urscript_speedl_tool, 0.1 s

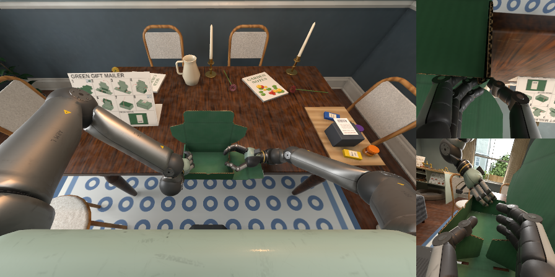R 89 648 341, -100 0 -5, -5 -26 96, 34, tips 0 -24 144, 23 28 146, 0 27 146, -23 28 146. L -118 664 354, 2 64 77, -100 0 3, 8, tips 0 10 144, 23 -22 146, 0 -16 148, -23 -9 146. Base. Head 0 55. Camera 1498, 0 82 57, 100 0 0

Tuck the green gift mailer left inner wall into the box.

speedl(in_tool([0.000, 0.000, 0.000, 0.00, 0.00, 0.00]), a=5) # right
rq_move(179) # right
set_thumb([0.000, 0.000, 0.000]) # right
set_index([0.000, 0.000, 0.000]) # right
set_middle([0.000, 0.000, 0.000]) # right
set_ring([0.000, 0.000, 0.000]) # right
speedl(in_tool([-0.013, 0.002, -0.012, -0.03, 0.02, -0.20]), a=5) # left
rq_move(255) # left
set_thumb([0.000, 0.000, 0.000]) # left
set_index([0.000, 0.000, 0.000]) # left
set_middle([0.000, 0.000, 0.000]) # left
set_ring([0.000, 0.000, 0.000]) # left
set_base([0.000, 0.000, 0.00])
set_head([0.00, 0.00])
